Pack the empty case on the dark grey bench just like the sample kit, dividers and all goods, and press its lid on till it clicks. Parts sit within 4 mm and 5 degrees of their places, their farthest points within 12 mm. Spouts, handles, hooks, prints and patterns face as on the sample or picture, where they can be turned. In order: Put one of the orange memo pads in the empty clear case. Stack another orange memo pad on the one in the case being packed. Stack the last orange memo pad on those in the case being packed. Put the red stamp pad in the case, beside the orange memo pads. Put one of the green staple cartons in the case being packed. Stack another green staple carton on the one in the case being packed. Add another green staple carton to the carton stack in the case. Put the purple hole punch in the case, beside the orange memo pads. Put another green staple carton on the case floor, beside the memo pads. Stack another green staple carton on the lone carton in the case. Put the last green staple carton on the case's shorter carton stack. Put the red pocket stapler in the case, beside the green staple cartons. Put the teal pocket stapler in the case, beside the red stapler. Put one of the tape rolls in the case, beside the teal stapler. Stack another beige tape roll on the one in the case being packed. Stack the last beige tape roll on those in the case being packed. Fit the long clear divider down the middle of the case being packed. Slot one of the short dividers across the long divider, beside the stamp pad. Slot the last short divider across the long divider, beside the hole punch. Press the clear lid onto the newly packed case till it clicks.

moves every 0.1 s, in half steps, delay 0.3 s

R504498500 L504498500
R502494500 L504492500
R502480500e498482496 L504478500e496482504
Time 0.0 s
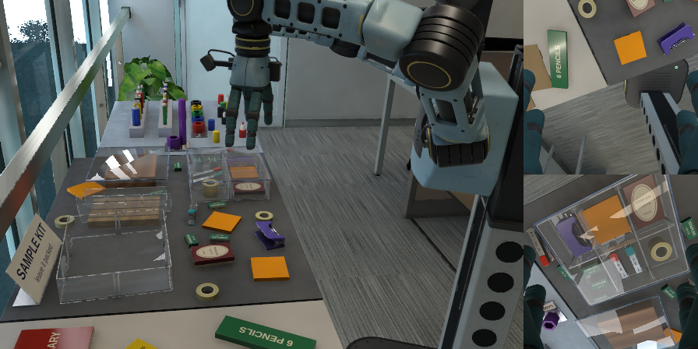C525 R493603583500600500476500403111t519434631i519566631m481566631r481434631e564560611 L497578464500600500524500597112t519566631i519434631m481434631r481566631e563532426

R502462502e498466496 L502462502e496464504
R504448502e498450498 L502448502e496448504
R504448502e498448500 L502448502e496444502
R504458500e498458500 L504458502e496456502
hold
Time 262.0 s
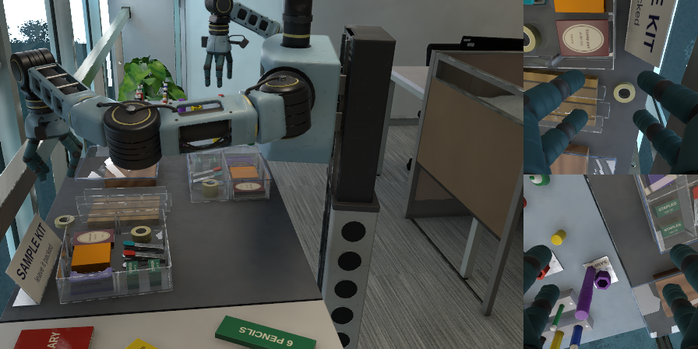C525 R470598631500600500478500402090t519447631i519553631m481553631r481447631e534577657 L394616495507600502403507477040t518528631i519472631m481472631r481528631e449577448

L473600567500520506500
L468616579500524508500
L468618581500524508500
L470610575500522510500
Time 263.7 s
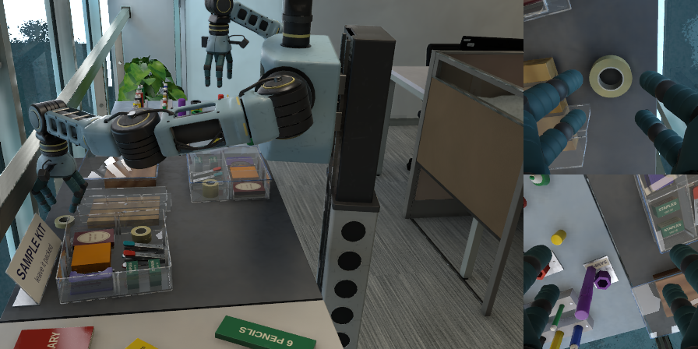C525 R470598631500600500478500402090t519447631i519553631m481553631r481447631e534577657 L384650517500600500400500499043t518530631i519471631m481471631r481529631e446588472

L502524498
hold
hold
L502500498
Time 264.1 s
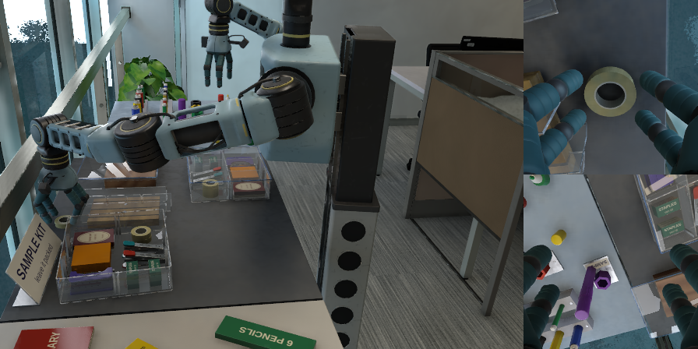C525 R470598631500600500478500402090t519447631i519553631m481553631r481447631e534577657 L384658517500600500400500502043t518530631i519471631m481471631r481529631e447591474

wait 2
Lt500495500i500505500m500505500r500495500
hold
Lt500495500i500505500m500505500r500495500
Lt500495500i500506500m500505500r500495500
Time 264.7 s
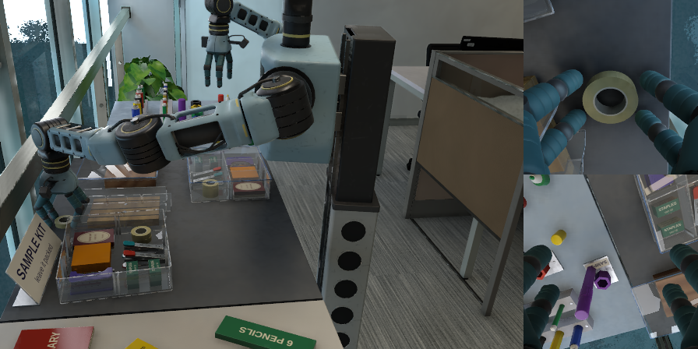C525 R470598631500600500478500402090t519447631i519553631m481553631r481447631e534577657 L384659517500600500400500502043t518530631i519471631m481471631r481529631e447591474

Lt500495500i500505500m500505500r500495500
Lt500495500i500506500m500505500r500495500
Lt501500500i500501500m500502500r500501500
Lt500497499i500507498m500506498r500494498
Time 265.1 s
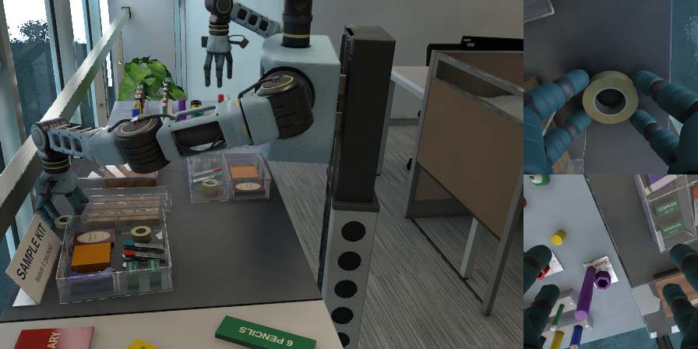C525 R470598631500600500478500402090t519447631i519553631m481553631r481447631e534577657 L384659517500600500400500502030t518523631i519477631m481477631r481523631e447591474

Lt500493497i500512495m500511496r500489496
Lt500490497i500516494m500515495r500484495
L504492498
L504480498i500513496
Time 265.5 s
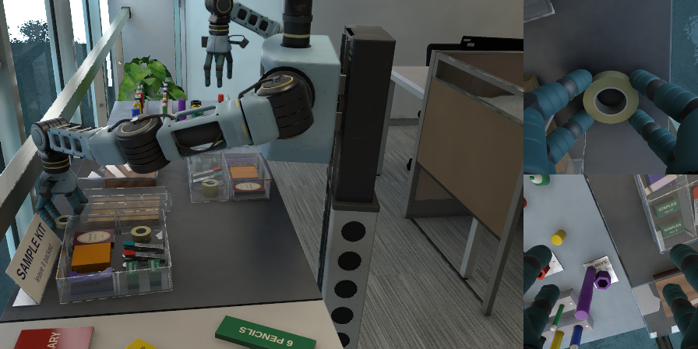C525 R470598631500600500478500402090t519447631i519553631m481553631r481447631e534577657 L384659517500600500400500502026t519521631i519479631m481479631r481522631e447591474

L502460498m500512496
L502436498
L508420496
L518412493500498500500
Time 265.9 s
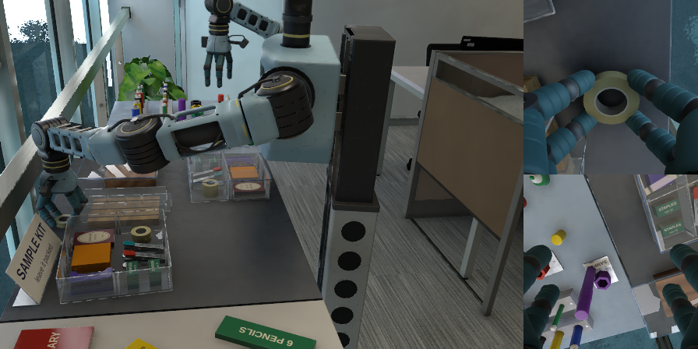C525 R470598631500600500478500402090t519447631i519553631m481553631r481447631e534577657 L384658517500600500400500502023t520520630i519480630m481481630r481520630e447590473

L537424488500496500500
L559444479500492500500
L588468470500488498500
L616486462500484498500
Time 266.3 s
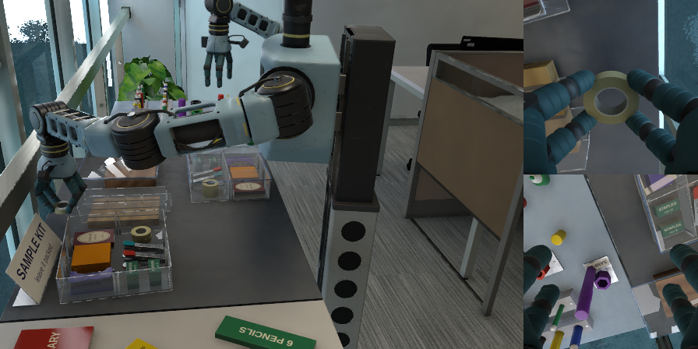C525 R470598631500600500478500402090t519447631i519553631m481553631r481447631e534577657 L385646516500600500400500501023t520520630i519480631m481481630r481520630e446586467

L640494453500480498500
L657498448500478498500
L661500448500478496500
L653502451500478496500
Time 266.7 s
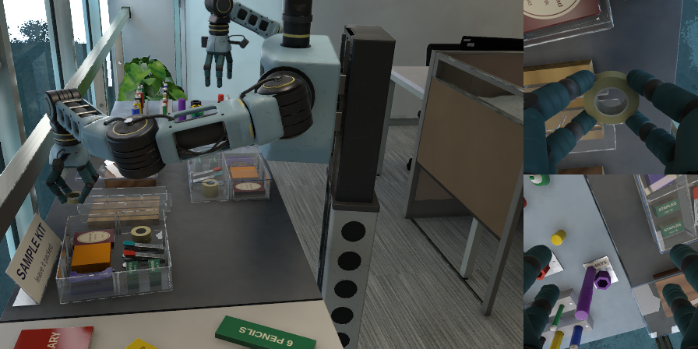C525 R470598631501600500478500402090t519447631i519553631m481553631r481447631e534577657 L398641512499600500400499495023t520520630i519480631m481481630r481520630e449587451

L632506458500480496500
L608514465500484496500
L579524476
L549534484500494496500
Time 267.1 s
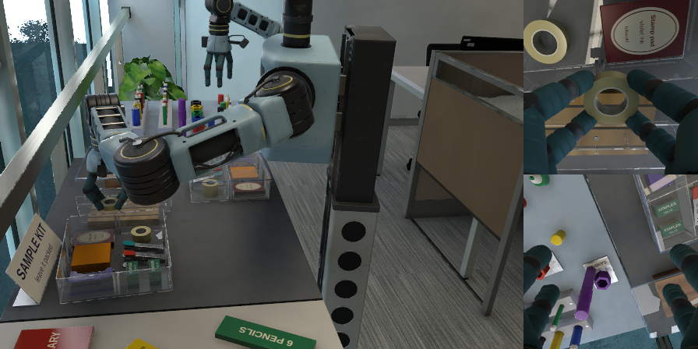C525 R470598631500600500478500402090t519447631i519553631m481553631r481447631e534577657 L422641504498600500401498483023t520520630i519480631m481481630r481520630e458589435

L526532491
L512522495500498498500
hold
hold
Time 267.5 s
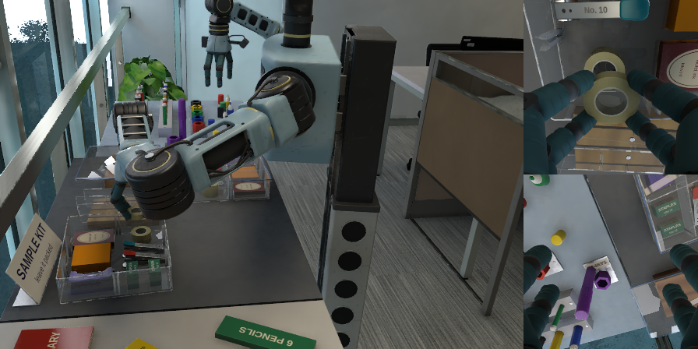C525 R470598631500600500478500402090t519447631i519553631m481553631r481447631e533576657 L434644501499600500403499477023t520520630i519480631m481481630r481520630e463591429

Lt499492498i501513496m501512496r501487496
Li501513496m501512496r501487496
Li501513496m501512496r501487496
L500504500i501513495m501512496r501487496
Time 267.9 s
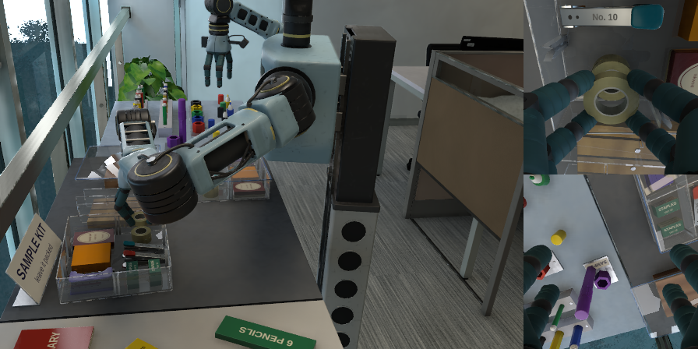C525 R470598631500600500478500402090t519447631i519553631m481553631r481447631e533576657 L435646500500600500403500477023t519520631i519480631m481481630r481520630e463592429

L502510500i502513496m502512496r502487496
L502520500i502513496m502512496r502487496
L502528500i502513496m502512496r502487496
L502532500i502513496m502512496r502487496
L502528500i502513496m502512496r502487496
L502518498i502513496m502512496r502487496
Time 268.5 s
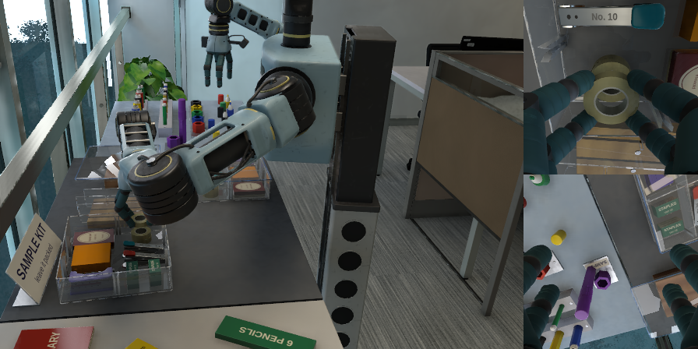C525 R470598631500600500478500402090t519447631i519553631m481553631r481447631e533576657 L435648501500600500403500476023t519520631i519480631m481481630r481520630e463593430

L502510498i502513496m502512496r502487496
Li502513496m502512496r502487496
Li502513496m502512496r502487496
Lt498492497i502513496m502512496r502487496
